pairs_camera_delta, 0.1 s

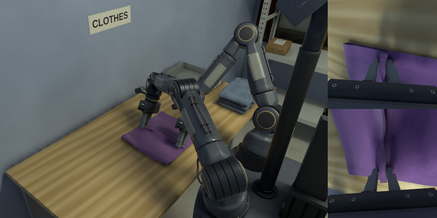R 71 154 1258, -29 93 22, 55 -2 83, 20. L -95 77 1366, -29 93 22, 55 -2 83, 19. Base. Camera 842, 3 -84 -55

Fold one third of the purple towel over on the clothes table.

R: position x=+7 y=-4 z=+8 rotation rx=+2.6 ry=+1.2 rz=-1.7 | L: position x=+7 y=-5 z=+8 rotation rx=+2.4 ry=+1.2 rz=-1.6 | base forward=+0 left=+0 turn_left=+0.0
